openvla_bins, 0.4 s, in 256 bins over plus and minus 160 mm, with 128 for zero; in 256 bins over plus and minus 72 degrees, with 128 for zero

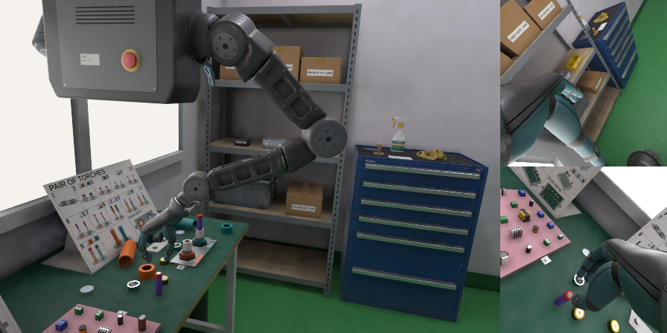R -249 242 889, -4 97 23, -100 -2 -9, 30, tips 16 24 125, 24 69 125, 7 70 126, -10 40 66. L -216 -378 1483, -5 97 23, -77 11 -63, 96, tips 15 12 123, 21 -106 124, 4 -106 125, -13 -107 122. Base. Camera 563, 4 -97 -22

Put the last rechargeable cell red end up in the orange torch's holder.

126 151 134 128 128 128 80 128 128 128 128 128 128 128 128 128 128 128 128 128 128 128 128 128 128 255 128 128 128 128 128 128 128 128 128 128 128 128 128 128 128
